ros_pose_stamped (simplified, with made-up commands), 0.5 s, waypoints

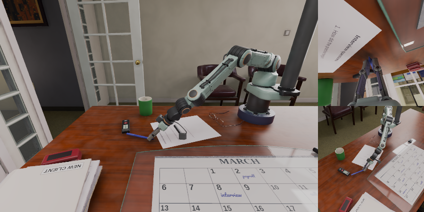R 550 229 27, 62 -15 -77, 25 97 1, 7. Camera 482 758 397, 6 -92 -40, -100 -5 -2
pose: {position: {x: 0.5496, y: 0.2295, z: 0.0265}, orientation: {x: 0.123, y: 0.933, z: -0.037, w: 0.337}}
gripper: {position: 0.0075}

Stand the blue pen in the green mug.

pose: {position: {x: 0.5709, y: 0.1801, z: 0.1199}, orientation: {x: 0.325, y: 0.910, z: 0.072, w: 0.248}}
gripper: {position: 0.0007}
